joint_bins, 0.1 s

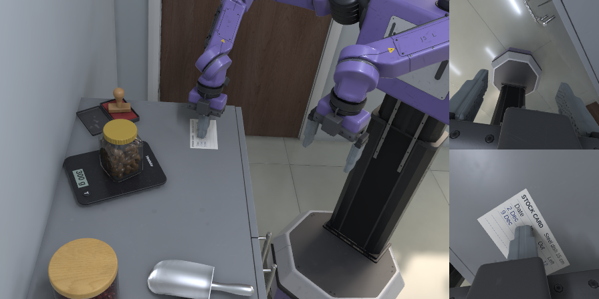R joints 54 82 106 111 57 75 165, 456 -382 14, 16 8 -98, 41 -91 0, 0. L joints 142 -4 39 87 -3 -73 66, 489 -2 223, 0 0 -100, 0 -100 0, 94. Torso joints 787. Camera 1250 277 884, -60 -44 -67, -66 74 11

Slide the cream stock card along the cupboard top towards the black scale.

127 121 132 125 124 133 129 0 127 128 128 127 128 127 128 255 128
